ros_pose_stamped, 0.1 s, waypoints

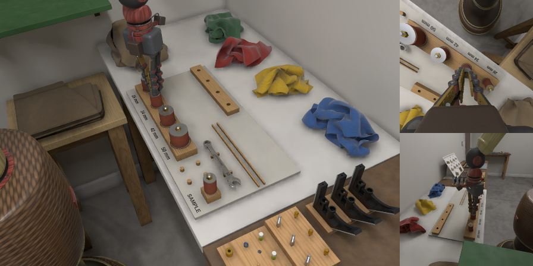R 510 148 105, 1 0 -100, -60 80 0, 11. Base. Camera 310 -681 705, 27 67 -69, 90 -43 -7
pose: {position: {x: 0.5098, y: 0.1483, z: 0.1053}, orientation: {x: -0.314, y: 0.949, z: -0.001, w: 0.003}}
gripper: {position: 0.0110}
base: {forward: 0.0000, left: 0.0000, turn_left: 0.000}

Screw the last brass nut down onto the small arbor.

pose: {position: {x: 0.5090, y: 0.1477, z: 0.1028}, orientation: {x: -0.281, y: 0.960, z: -0.002, w: 0.004}}
gripper: {position: 0.0202}
base: {forward: -0.0003, left: 0.0000, turn_left: 0.000}
